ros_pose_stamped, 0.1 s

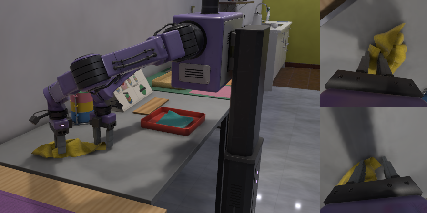R 405 172 20, 0 1 -100, -100 9 0, 50. L 506 307 31, 0 0 -100, 79 -61 0, 26. Base. Camera -304 1262 577, 38 -88 -30, -92 -40 1
right_pose: {position: {x: 0.4047, y: 0.1723, z: 0.0205}, orientation: {x: -0.675, y: 0.738, z: 0.001, w: 0.003}}
right_gripper: {position: 0.0496}
left_pose: {position: {x: 0.5055, y: 0.3069, z: 0.0307}, orientation: {x: -0.897, y: -0.443, z: -0.002, w: 0.000}}
left_gripper: {position: 0.0261}
base: {forward: 0.0000, left: 0.0000, turn_left: 0.000}

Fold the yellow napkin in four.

right_pose: {position: {x: 0.4041, y: 0.1719, z: 0.0202}, orientation: {x: -0.675, y: 0.738, z: 0.001, w: 0.003}}
left_pose: {position: {x: 0.5048, y: 0.3063, z: 0.0297}, orientation: {x: -0.897, y: -0.443, z: -0.002, w: 0.000}}
left_gripper: {position: 0.0223}
base: {forward: -0.0002, left: 0.0000, turn_left: 0.000}
